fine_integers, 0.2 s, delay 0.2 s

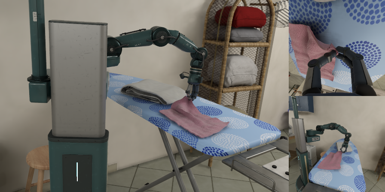R 228 -509 962, -14 11 -98, 68 -71 -18, 0, tips 0 -8 118, 10 5 120, -10 4 121. Camera -1167 -163 1385, 95 -8 -29, -6 -100 6
22824,-50881,96182,-27695,-11105,1368,0,0,-803,11847,967,490,12022,-967,377,12061

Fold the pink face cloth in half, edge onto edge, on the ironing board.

24381,-52530,94159,-27462,-11397,1482,0,0,1328,10510,967,-1291,11022,-967,-1443,11044
